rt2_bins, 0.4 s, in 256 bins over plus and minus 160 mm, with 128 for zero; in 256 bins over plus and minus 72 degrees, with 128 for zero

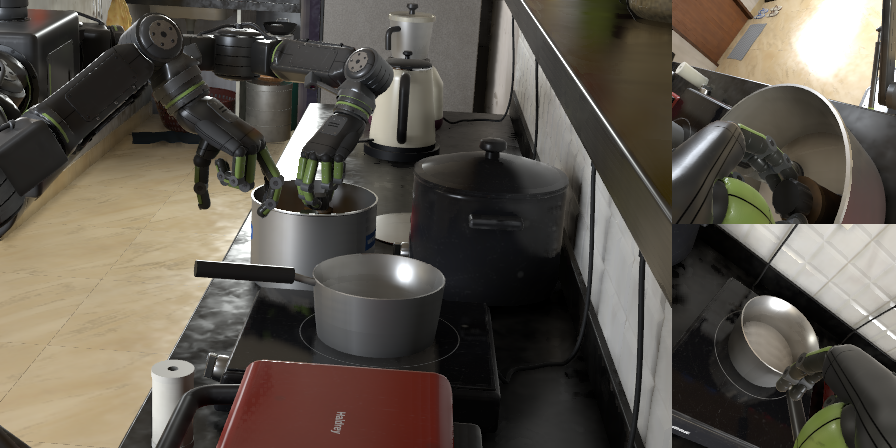R 396 -325 226, 0 0 -100, 98 -19 0, 63, tips 15 8 124, 23 86 126, 6 86 125, -10 40 66, -21 39 59. L 503 65 124, 1 2 -100, 58 81 2, 25, tips 15 -27 123, 24 -67 125, 6 -67 124, -10 -40 64, -21 -39 58. Base. Camera 513 -1697 635, 1 95 -30, 100 0 4

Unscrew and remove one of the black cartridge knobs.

0 128 128 128 128 128 128 86 128 128 128 128 128 128 128 128 128 128 128 128 128 128 128 128 128 128 127 127 198 231 128 130 129 128 129 128 128 129 128 128 128 126 128 128 126 128 128 128
